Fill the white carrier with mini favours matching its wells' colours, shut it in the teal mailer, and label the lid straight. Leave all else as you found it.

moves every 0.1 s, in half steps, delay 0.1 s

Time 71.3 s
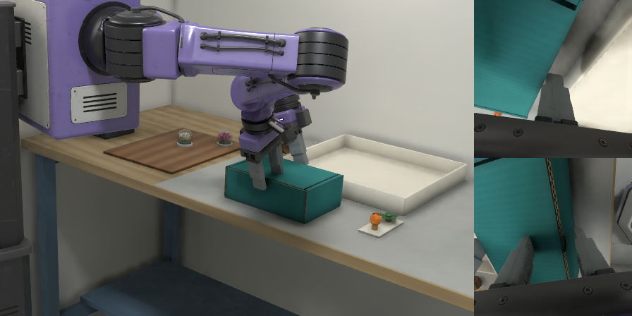C519 R528640634521594526441533426054e539557545 L549640663531593479548503588000e451568685

R499494498 L499492503
R502486499 L498482505
R508468497497500503500e501490489 L494464513
R516450499495500504540 L488446519500500500540
R533434493492500507500 L478426527500500500540
R551426489488500508500 L466416535500500500530e463456557
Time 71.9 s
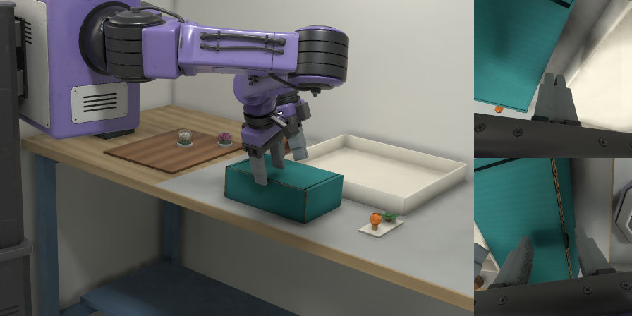C519 R529636634519595525441531426071e539555544 L548635665531593479548503588018e450565687

R569422487483500512500 L458414538
R581422483480500515500 L456420537
R589420482479500518500 L464436530
R591422481479500518500 L474456522
R583428482479500518500 L485478512
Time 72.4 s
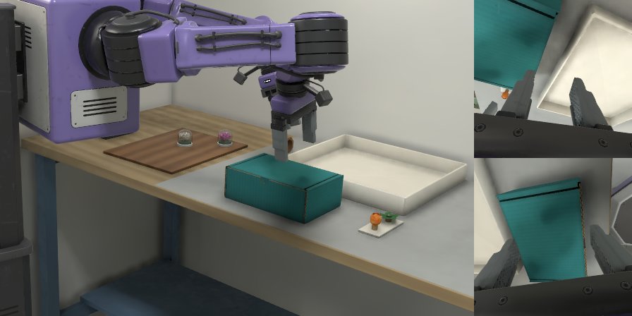C519 R545618630510599512439515423094e538547542 L539618672532593480548503588048e440554700

R573436485482500515500
R556452489485500512500
R538468493
R520482495495500504500
hold
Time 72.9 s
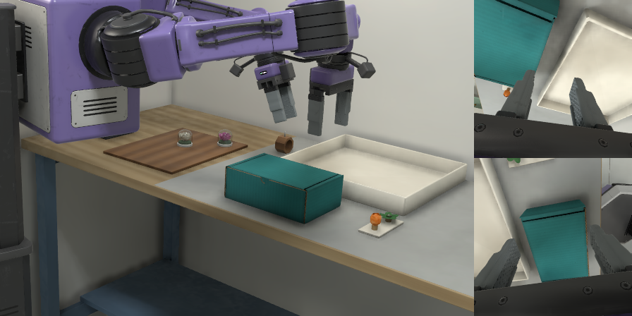C519 R558607628500600501438501422094e538543546 L538616673531593479548503588048e439554700

hold
hold
hold
B500500505
B499500514
B498500526
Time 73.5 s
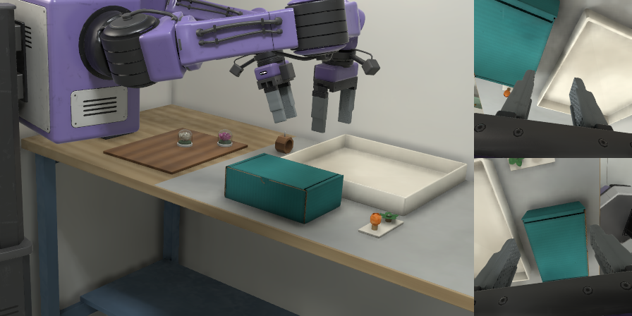C519 R558607628500600500439500421094e538543548 L538616674531593480548503588048e438554701

B496500537
R497498503 L495498504 B496500547
R497498503 B495500556
B494500564
R499500503 B493500571
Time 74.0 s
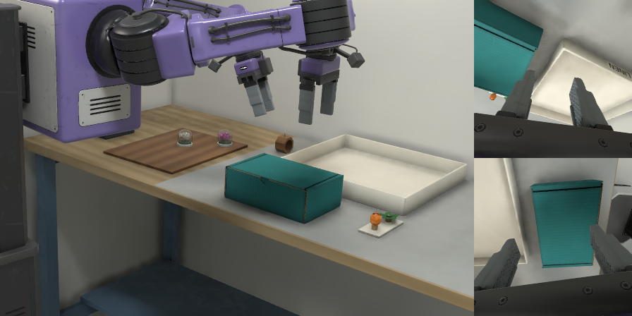C519 R549606649500600500451500413094e541543568 L521616691534593485534503594048e416554701

L498500501 B493500577
B493499581
R498500501 B493499585
R498500501 L498500501 B493499586
B492499586
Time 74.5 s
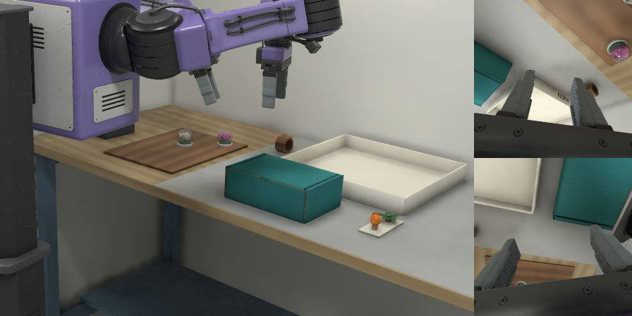C519 R524607681500600500477500403094e539543603 L486616714537593495506503600048e381554695

B492499585
B492499583
B493499578
B494499572
R502500499 B495499566
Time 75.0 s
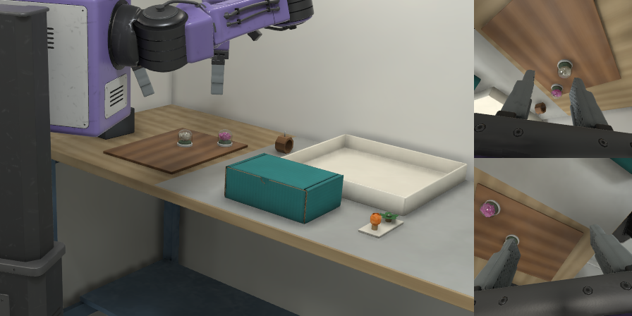C519 R493607704500600500504500400094e530543629 L448616726537593505480503598048e355554682

B495500559
L502500499 B495500550
B496500540
R503500497 L504498499 B498500529
R504500499 B499500519
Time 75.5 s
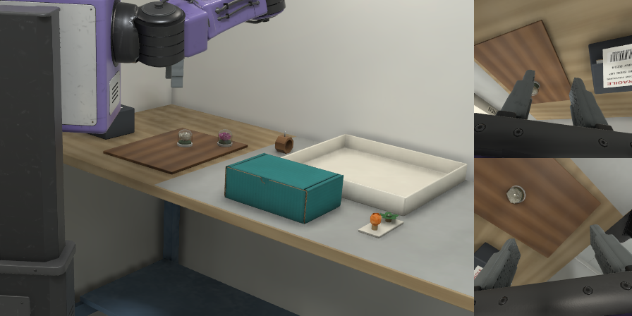C519 R465606716500600500524500403094e517543651 L417616728536593512460503592048e334554665

L504500501
R504500501 L504500501
L504500499
hold
hold
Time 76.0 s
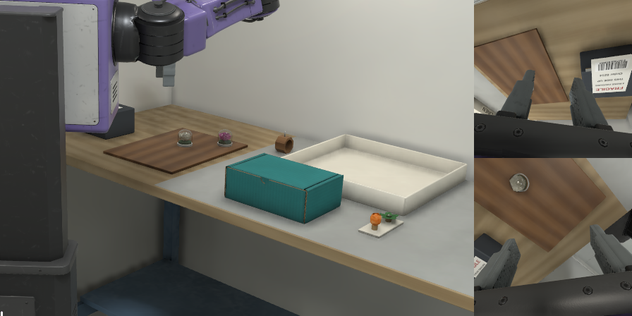C519 R463606717500600500526500404094e516543652 L414616728535593513458503591048e334554664

hold
L499500503503502501500
L496500506507506502500
L493502511514514504500
L488504515519520506500
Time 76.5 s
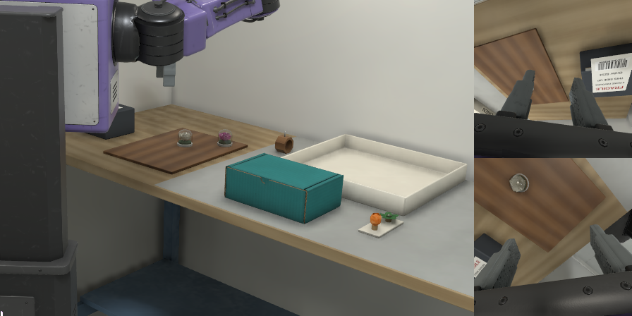C519 R463606717500600500526500404094e516543652 L414616728535593514460501591048e333554664

L484506520526526508500
L481506524530530509500
L479506526533534510500
L479506526533534510500
L481508526534534512500e477514493
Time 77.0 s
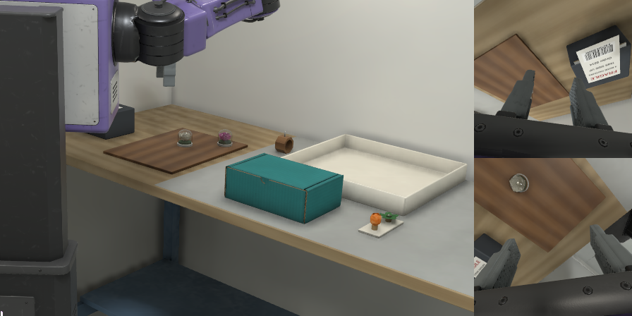C519 R463606717500600500526500404094e516543652 L410617733533591526480481596048e330554663

L480508528533534510500
L482506527533534510500
L480504528533534510500
L481504526533534510500
L483506525534534512500
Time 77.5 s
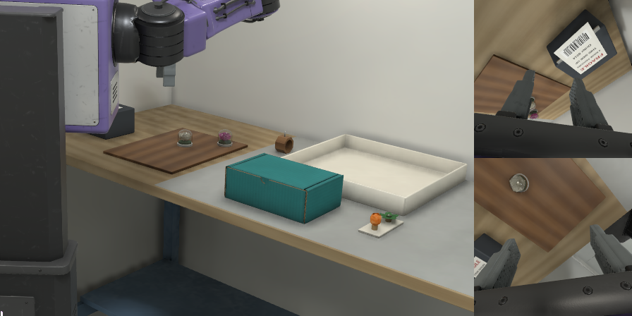C519 R463606717500600500526500404094e516543652 L406619739535586538506457590048e325557662

L481504526533534510500
L483504525533534510500
L483504525535534509500e473522488
L483506525535534509500
L484506522530532509500
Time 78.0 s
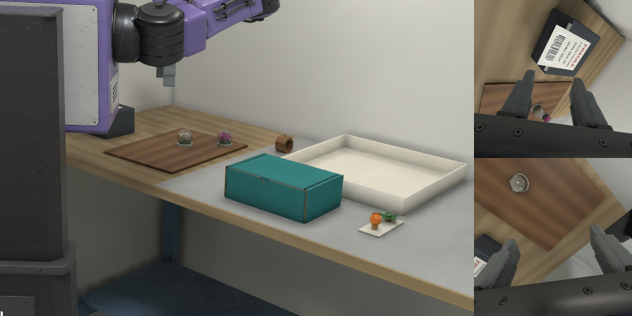C519 R463606717500600500526500404094e516543652 L403620744540578549530438573048e321561660

L486502522526528508500
L491502516521520505500
L493500511515514506500
L496502506
hold
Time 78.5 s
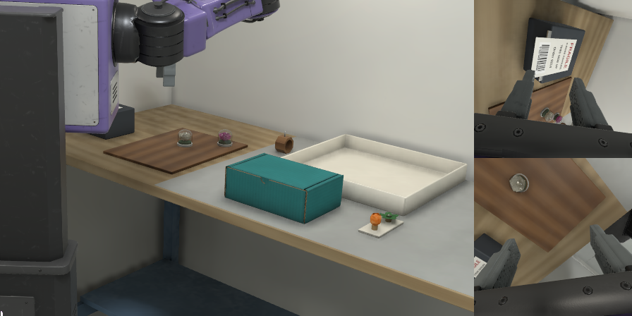C519 R463606717500600500526500404094e516543652 L401620748545571554545430555048e319563659

L500500500502500499500
hold
hold
hold
Re501490502 L501508504e508496504
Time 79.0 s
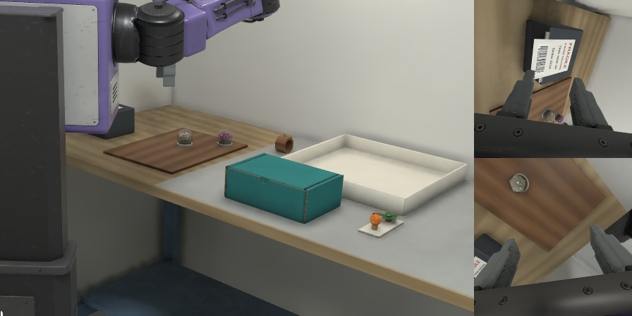C519 R463606717500600500526500404094e516543652 L400620748545571555545429554048e318563659

L505520507
L510534511
L513546514
L515548518
L515546520
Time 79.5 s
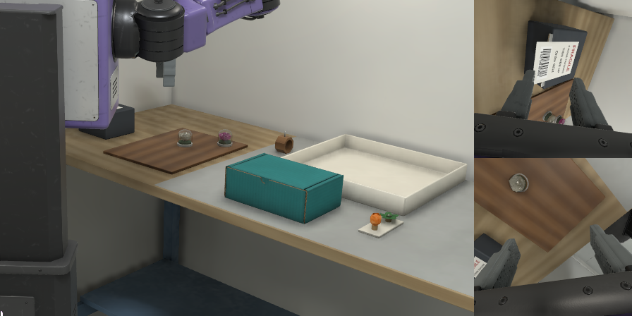C519 R463607717500600500526500404094e516542652 L402626750545571555545429555048e323565661

L517540519
L517536519
L515528518500500500500
L513520514
L508510510
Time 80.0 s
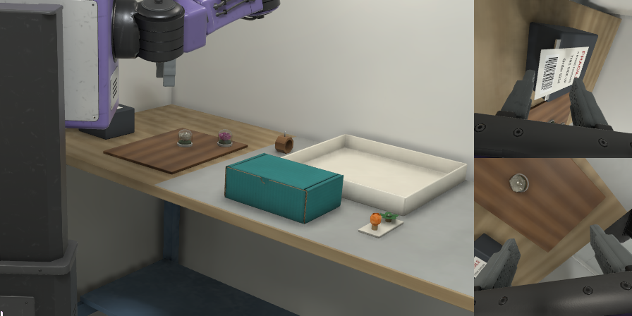C519 R463606717500600500526500404094e516542652 L406634754545571554545429555048e331570662

hold
hold
L500500500500500500460
L500500500500500500460
L500500500500500500460
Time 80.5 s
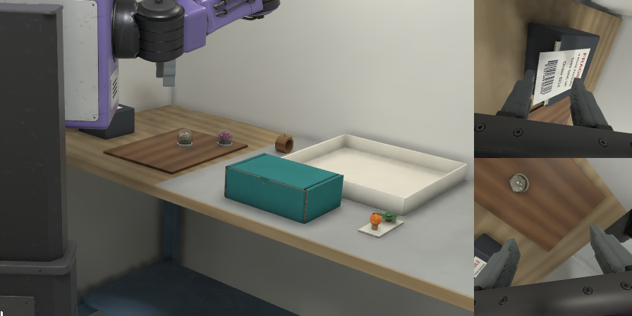C519 R463606717500600500526500404094e516542652 L406635755545571554545429555034e332570662

L500500500500500500481
hold
hold
hold
hold
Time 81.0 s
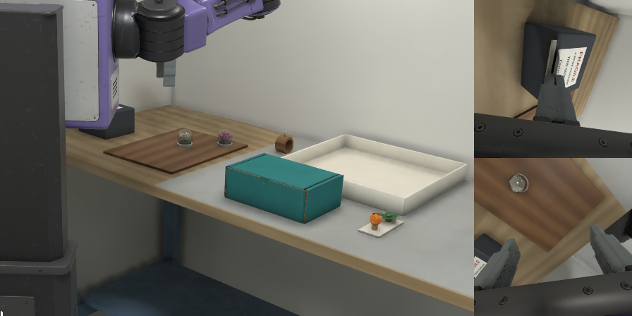C519 R463606717500600500526500404094e516542652 L406634755546570555544428554000e331570662

L499506498
L500500500e502504499
L503488503
L506472506
L510454511
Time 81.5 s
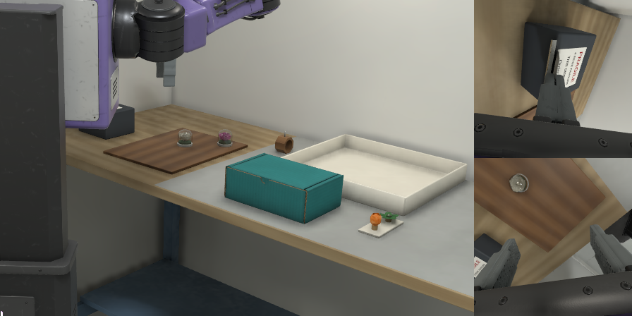C519 R463607717500600500526500404094e516542652 L407633755545571554545429554000e332570662

L513442514
L512430515
L511422513e504468505
L508414510e499466504
L506414504e498468505
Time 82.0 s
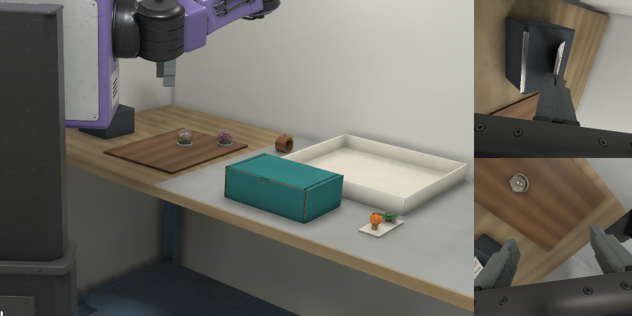C519 R463607717500600500526500404094e516542652 L409620758545571554545429555000e333563664

L503426503
L501446502
L500470500
hold
hold
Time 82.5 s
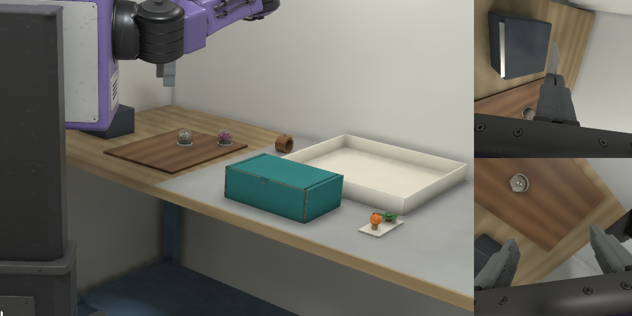C519 R463606717500600500526500404094e516542652 L410607759545571554545429555000e332559664

hold
hold
B500500495
B499500486
B499500474
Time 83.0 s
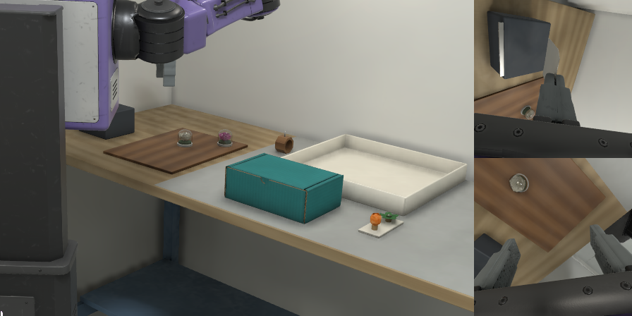C519 R463606717500600500526500403094e516542652 L410607759545571554545429554000e332559664

R504500499 L504500499 B499500462
R506500498 L506498498 B498500452
B497500443
L504498499 B497500436
R501498497 B498500429
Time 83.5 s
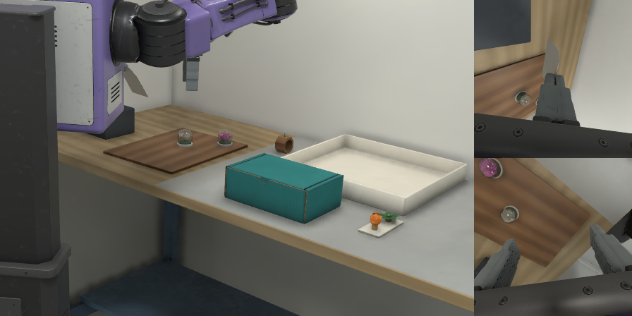C519 R485607706500600500510500401094e528542630 L439607755553571546553429547000e350559676

L502500499 B497500424
B497500419
R501500497 B496500415
L501498497 B497500413
B496500414
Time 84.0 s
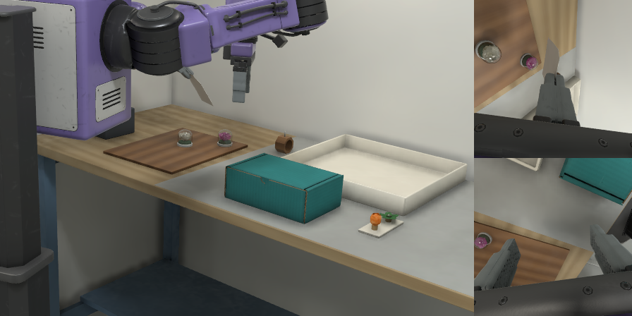C519 R518607678500600500483500402094e538542592 L487607739564571530564429530000e380559687

B497500415
B497500418
B497500422
B497500428
B497500434
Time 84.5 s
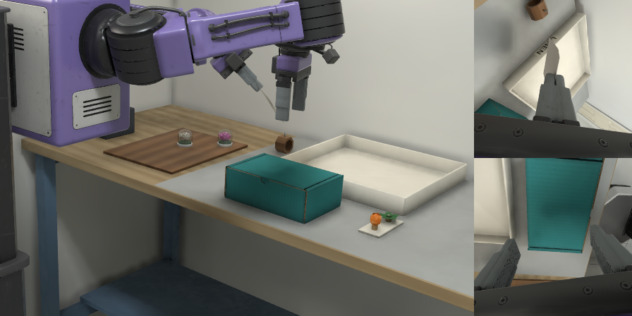C519 R542607641500600500455500411094e537542554 L530607708570571510570429511000e412559689

B498500442
L496500501 B498500452
R499500503 L497500503 B498500462
R498500505 B498500473
B499500483
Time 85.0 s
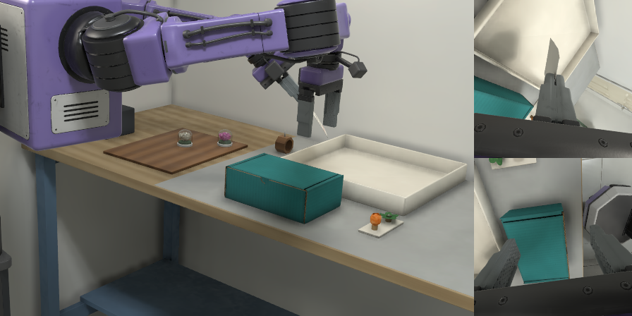C519 R551607616500600501440500420094e531542533 L551607684571571498571429498000e429559686

R498498505 L495500504
L498500505
hold
hold
hold
